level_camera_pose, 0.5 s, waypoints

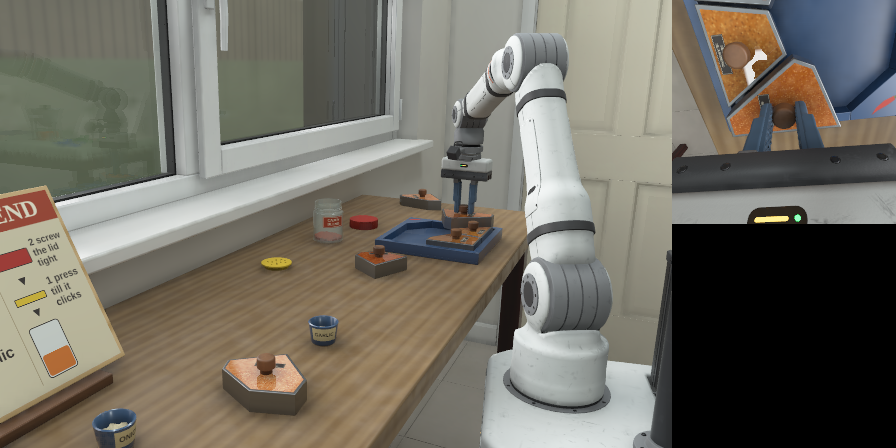R 312 338 1473, 0 100 0, -88 0 47, 23. Base. Camera 415, 0 25 97, 100 -1 0
R578585618500600500412500547023 B500500500

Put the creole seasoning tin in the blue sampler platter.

R578587618500600500412500547012
